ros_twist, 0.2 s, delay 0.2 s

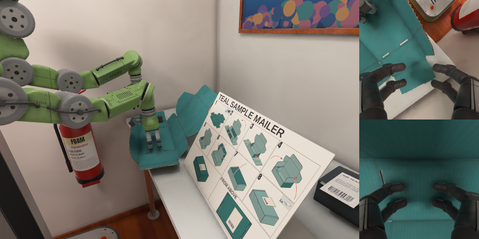R 477 86 2, 5 1 -100, 15 99 1, 49, tips 19 -32 131, 18 33 131, -18 32 131, -18 -32 131. L 472 326 93, 1 -4 -100, -72 70 -3, 49, tips 18 33 131, 18 -33 132, -18 -33 132, -18 33 132. Base. Camera 338 -719 490, 28 86 -42, 94 -34 -7

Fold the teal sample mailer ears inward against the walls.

right_twist: {linear: {x: 0.000, y: 0.000, z: 0.000}, angular: {x: 0.00, y: 0.00, z: 0.00}}
right_gripper: {position: 0.061}
right_thumb: {thumb_x: 0.000, thumb_y: 0.000, thumb_z: 0.000}
right_index: {index_x: 0.000, index_y: 0.000, index_z: 0.000}
right_middle: {middle_x: 0.000, middle_y: 0.000, middle_z: 0.000}
right_ring: {ring_x: 0.000, ring_y: 0.000, ring_z: 0.000}
left_twist: {linear: {x: -0.040, y: 0.002, z: -0.009}, angular: {x: 0.03, y: 0.02, z: 0.73}}
left_gripper: {position: 0.049}
left_thumb: {thumb_x: 0.000, thumb_y: 0.000, thumb_z: 0.000}
left_index: {index_x: 0.000, index_y: 0.000, index_z: 0.000}
left_middle: {middle_x: 0.000, middle_y: 0.000, middle_z: 0.000}
left_ring: {ring_x: 0.000, ring_y: 0.000, ring_z: 0.000}
cmd_vel: {linear: {x: 0.000, y: 0.000}, angular: {z: 0.00}}
